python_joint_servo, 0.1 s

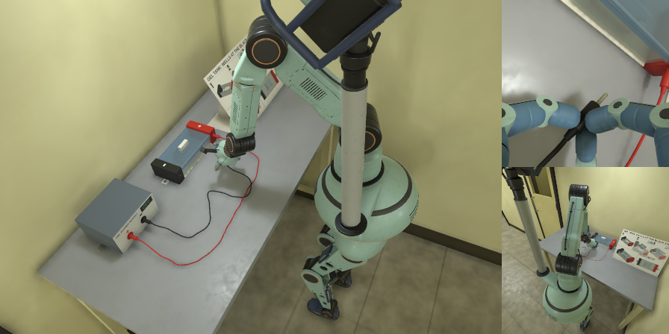R joints -23 31 133 59 -33 48, 454 84 58, 57 -23 -79, -4 -97 25, 9, tips 0 -14 132, 8 4 130, -12 8 133. Torso joints 310. Base. Camera -191 844 1078, 38 -56 -74, -88 -47 -9
arm.servo_j([-0.410, 0.543, 2.325, 1.032, -0.573, 0.846])
arm.gripper.move(0.009)
arm.move_thumb(0.000, -0.014, 0.132)
arm.move_index(0.008, 0.004, 0.130)
arm.move_middle(-0.012, 0.008, 0.133)
torso.move(0.310)
base.move(0.000, 0.000, 0.000)

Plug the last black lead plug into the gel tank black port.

arm.servo_j([-0.474, 0.593, 2.277, 0.903, -0.588, 0.840])
arm.gripper.move(0.000)
arm.move_thumb(0.000, -0.006, 0.126)
arm.move_index(0.005, 0.003, 0.129)
arm.move_middle(-0.003, -0.002, 0.124)
